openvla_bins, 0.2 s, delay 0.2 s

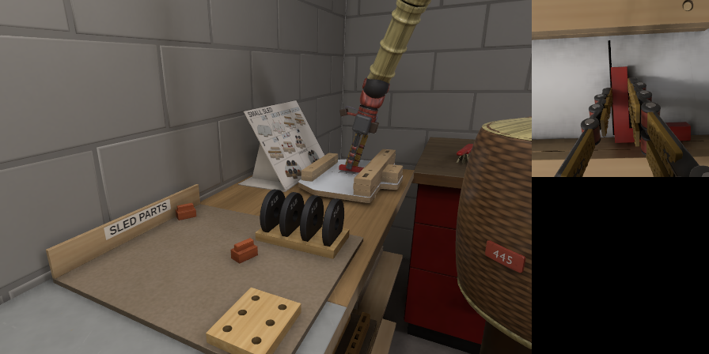R 310 -52 1243, -20 90 39, 49 -25 84, 21. Base. Camera 390, -3 -96 -29

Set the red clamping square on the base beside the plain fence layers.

128 128 128 128 128 128 1 128 128 128
